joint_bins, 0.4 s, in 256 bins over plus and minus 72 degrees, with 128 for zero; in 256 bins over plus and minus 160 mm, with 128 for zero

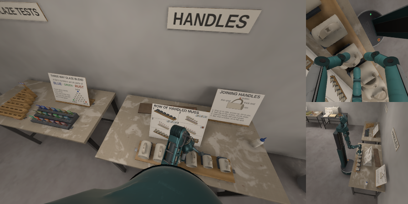R joints 4 3 118 -33 -104 -145, 360 -80 165, -24 -1 -97, -56 82 12, 37, tips 0 -27 153, 23 13 152, -23 13 153. Torso joints 819. Base. Head 18 48. Camera 105 24 893, 64 21 -74, 31 -95 0

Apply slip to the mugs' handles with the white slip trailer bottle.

131 131 132 131 122 125 94 128 119 128 135 132 128 120 133 129 128 128 128 128 128 128
